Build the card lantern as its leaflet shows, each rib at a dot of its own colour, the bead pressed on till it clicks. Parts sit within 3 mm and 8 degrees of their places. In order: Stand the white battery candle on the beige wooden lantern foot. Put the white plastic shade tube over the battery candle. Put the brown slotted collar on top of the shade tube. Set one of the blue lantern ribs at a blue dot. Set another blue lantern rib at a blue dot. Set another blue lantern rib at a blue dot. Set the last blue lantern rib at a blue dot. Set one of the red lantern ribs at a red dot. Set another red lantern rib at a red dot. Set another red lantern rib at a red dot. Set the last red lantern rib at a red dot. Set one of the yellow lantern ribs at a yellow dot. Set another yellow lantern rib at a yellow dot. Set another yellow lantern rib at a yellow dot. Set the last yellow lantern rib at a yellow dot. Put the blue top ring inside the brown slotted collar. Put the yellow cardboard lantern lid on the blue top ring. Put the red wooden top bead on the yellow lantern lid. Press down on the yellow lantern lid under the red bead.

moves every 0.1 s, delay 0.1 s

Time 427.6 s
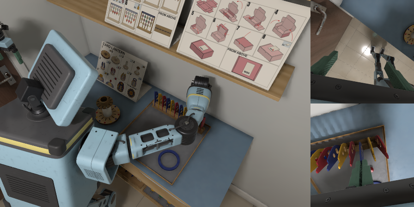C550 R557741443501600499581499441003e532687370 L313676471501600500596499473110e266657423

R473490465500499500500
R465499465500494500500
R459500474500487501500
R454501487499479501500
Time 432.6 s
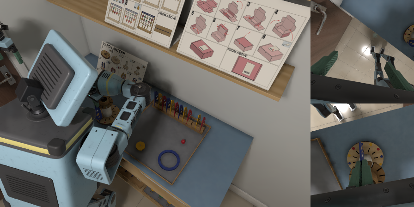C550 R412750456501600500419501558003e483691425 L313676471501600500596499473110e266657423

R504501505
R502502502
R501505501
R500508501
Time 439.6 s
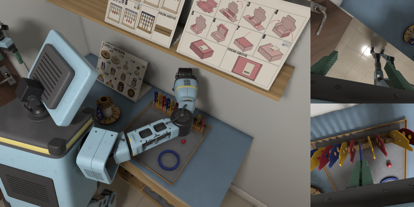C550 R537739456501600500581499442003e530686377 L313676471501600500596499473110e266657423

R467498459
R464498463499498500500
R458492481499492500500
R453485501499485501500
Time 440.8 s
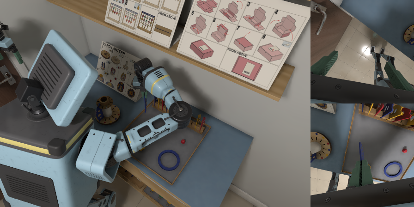C550 R480721451501600500600499495003e522677390 L313676471501600500596499473110e266657423

R452481515500482500500e475487533
R452482515501482500500e472485532
R451485516500482501500e469489532
R450489518500481501500e466490531
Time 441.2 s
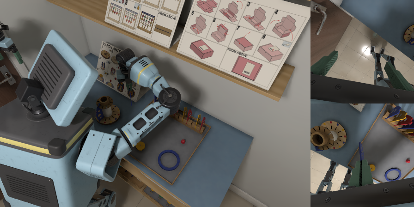C550 R459713457501600500597499523003e510672405 L313676471501600500596499473110e266657423

R450495519500481500500e463494531
R450498520501482500500e461497529
R450500520501482501500
R450499520501482501500
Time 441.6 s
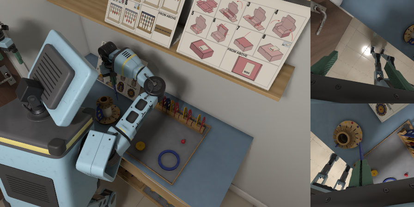C550 R437711466501600500587500549003e492670418 L313676471501600500596499474110e266657423

R451501520500482500500
R450500521501482500500
R450501520501482500500
R453505519501483501500
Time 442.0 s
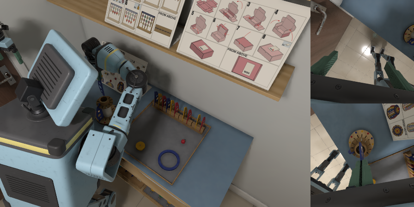C550 R415711474500600500570500571003e471670426 L313676471501600500596499473110e266657423

R468522514501488500500
R484540508501494500500
R497550503500498500500
R502552501
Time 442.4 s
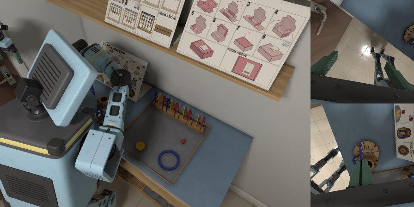C550 R403723479501600500559500581003e462678429 L313676471501600500596499473110e266657423

R503552500
R503549499
R503540499500500499500
R502527500
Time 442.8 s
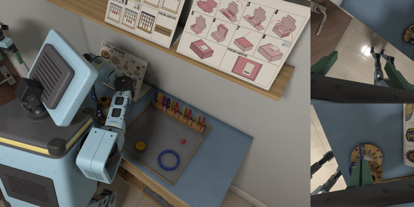C550 R404744479501600500559500581003e464688430 L313676471501600500596499473110e266657423

R500513500
hold
R500501500
hold
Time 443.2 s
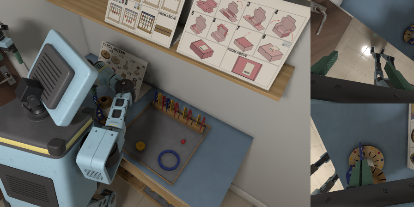C550 R404749479501600500558499581003e463690430 L313676471501600500596499473110e266657423

hold
R501501500
R503501500
R504501499
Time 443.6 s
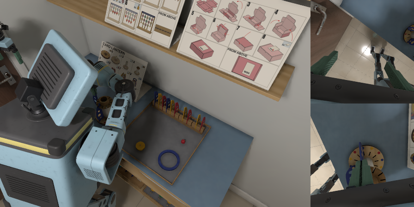C550 R405750479501600500558499581003e464690430 L313676471501600500596499473110e266657423

R505500497
R507500495
R509500494
R506500495
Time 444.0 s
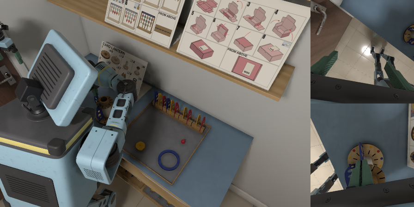C550 R407750477501600500558499581003e468690429 L313676471501600500596499473110e266657423

hold
hold
hold
hold
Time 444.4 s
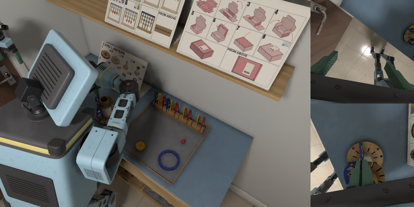C550 R408750476501600500558499581003e469690429 L313676471501600500596499473110e266657423

R503500498
R505500496
R505501496
R503502498
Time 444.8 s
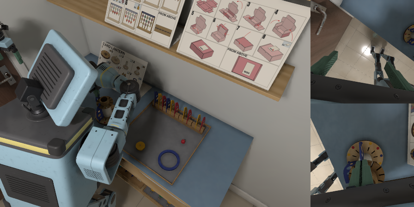C550 R410750475501600500558499581003e471690428 L313676471501600500596499473110e266657423

R501506500
R500509500
R500509500
R500507500
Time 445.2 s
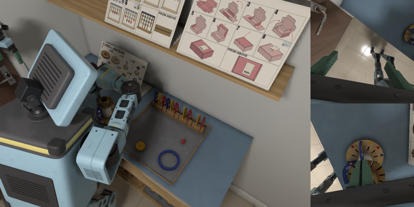C550 R410753475501600500558500581003e471692428 L313676471501600500596499473110e266657423

R500505500
hold
hold
hold
R500502500500500500510
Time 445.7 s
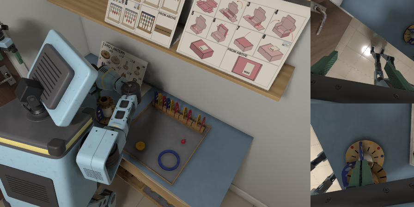C550 R410754475501600500558499581003e471692428 L313676471501600500596499473110e266657423

hold
hold
hold
hold
hold
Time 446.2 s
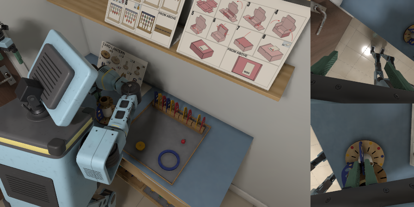C550 R410755475501600500558499581013e471693428 L313676471501600500596499473110e266657423

R500490500
R502479500500501500505
R511470500500504500500
R522469499500509500500
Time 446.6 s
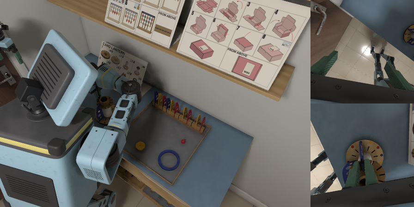C550 R411749475501600500559499580018e473689428 L313676471501600500596499473110e266657423

R537480499500515500500
R547494499500519500500
R552501499500521500500
R553502499500522500500e537497482 L500500500
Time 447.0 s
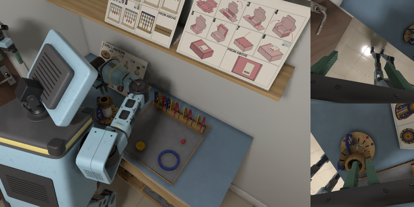C550 R428742475501600500577499564018e488686422 L313676471501600500596499473110e266657423

R552502498500522500500
R551501498500521500500
R552501499500521500500
R553502499500521500500
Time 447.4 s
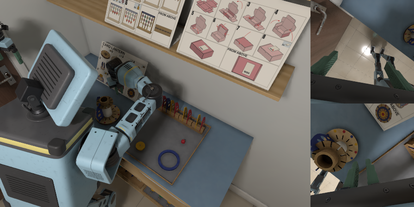C550 R451742474501600500593499536018e502686414 L313676471501600500596499473110e266657423

R552502499500521500500
R552501498500521500500
R552501498500522500500
R552501499500521500500
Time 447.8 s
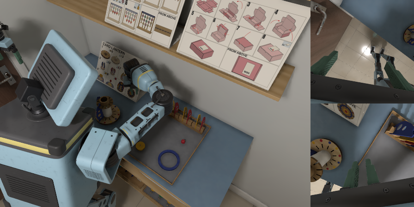C550 R473743474501600500600499504018e512687405 L313676471501600500596499473110e266657423

R552501499500521500500
R552501499500521500500
R552502498500521500500e511498486
R552502498500522500500
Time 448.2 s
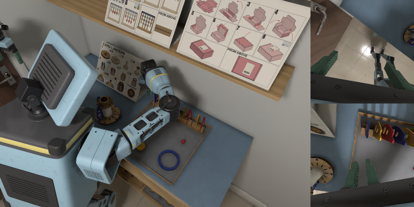C550 R496744474500600500596500472018e518687398 L313676471501600500596499473110e266657423

R551501499500521500500
R547503499500519500500
R533509499500513500500
R518514499499507499500
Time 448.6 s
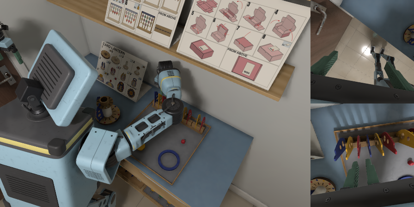C550 R517745474500600500583500445018e520688396 L313676471501600500596499473110e266657423

R507510499
R501503500500501499500
hold
hold
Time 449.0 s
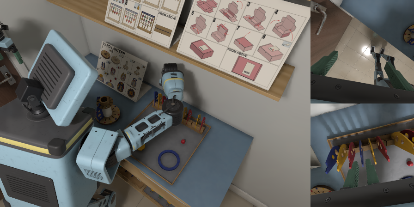C550 R520748473501600499581499441018e519689396 L313676471501600500596499473110e266657423

R500507501
R500514501
R500517501
R500514500
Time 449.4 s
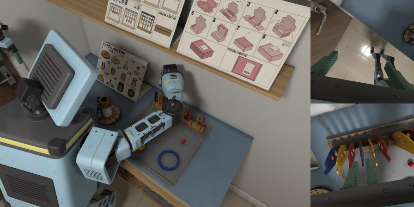C550 R520752474501600499581499441018e519691397 L313676471501600500596499473110e266657423

R500509500
hold
hold
R500500500500500500482
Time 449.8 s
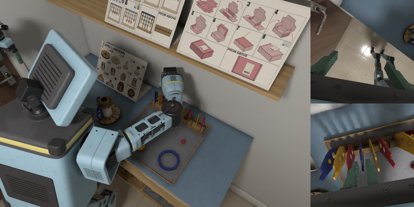C550 R520755474501600500581499442018e519692397 L313676471501600500596499473110e266657423

hold
hold
hold
hold
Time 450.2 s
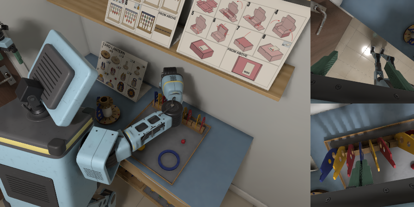C550 R520755474501600500581499442003e519692397 L313676471501600500596499473110e266657423

hold
R500489500
R499477499
R496464497
R492459491
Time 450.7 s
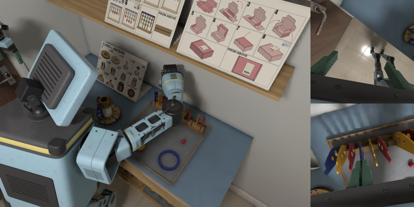C550 R519746473501600500581499441003e520688396 L313676471501600500596499473110e266657423

R483471477
R473490466
R464499470e512496479
R458501483
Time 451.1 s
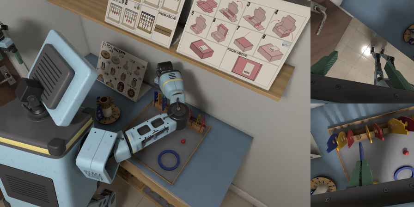C550 R509738462502600500581499441003e526685386 L313676471501600500596499473110e266657423

R455503503
R453503520
R452503528
R453503528
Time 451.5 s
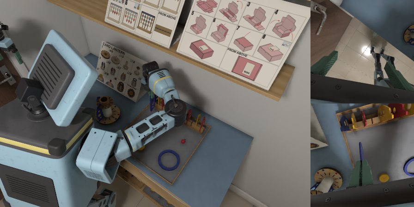C550 R489740467501600499581499441003e519685396 L313676471501600500596499474110e266657423

R454503527
R454502527501500501500
R453503527
R453503527e463498531
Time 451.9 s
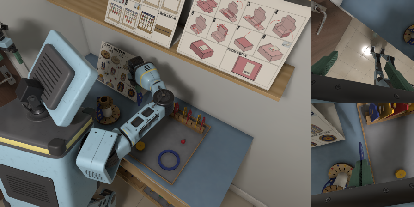C550 R468741479500600500581500441003e506686411 L313676471501600500596499473110e266657423

R454503527
R454502526
R454505522
R454507516
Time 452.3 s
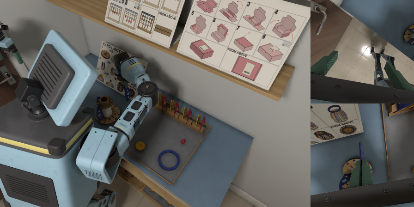C550 R448742489501600500581499441003e487686423 L313676471501600500596499473110e266657423

R460511500
R467514485
R477514481
R485511483500500500500
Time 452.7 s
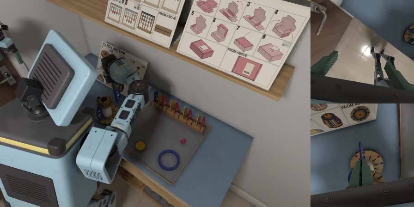C550 R433748486501600501581500441003e482688425 L313676471501600500596499473110e266657423

R493506490
R498502497
R500500500
hold
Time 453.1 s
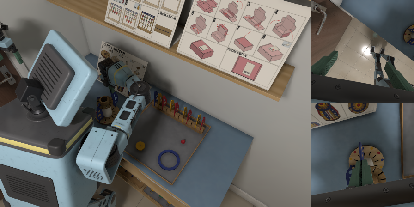C550 R431749483501600501581500441003e482689425 L313676471501600500596499473110e266657423

hold
R500502499
R501503497
R500503496
R498501495
